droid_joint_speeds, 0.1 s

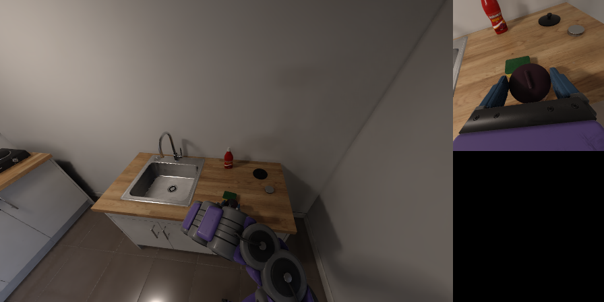R joints -18 23 -28 28 -110 15 18, 588 174 114, 84 -17 -52, -20 -98 0, 85. Torso joints 332. Base. Head 6 39. Camera 59 154 982, 77 8 -63, 10 -99 0

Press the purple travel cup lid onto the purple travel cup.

[0.08, -0.01, -0.01, -0.01, -0.06, -0.03, -0.01, 0.22, 0.000, 0.000, 0.000, 0.00, 0.00, 0.00]
